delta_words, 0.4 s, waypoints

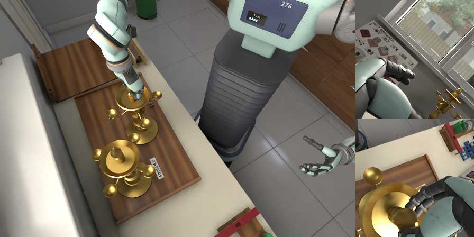R -134 517 395, -35 88 32, 64 47 -60, 22, tips 10 21 104, 20 56 106, 5 55 105. L 394 581 215, -92 -9 37, 37 9 93, 81, tips 13 10 103, 18 -89 104, 3 -89 105. Camera 829, 2 87 49, 100 -2 0

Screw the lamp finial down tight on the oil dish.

R right 0 cw 50 close 15t508514496i499494498m500497498 L away 1
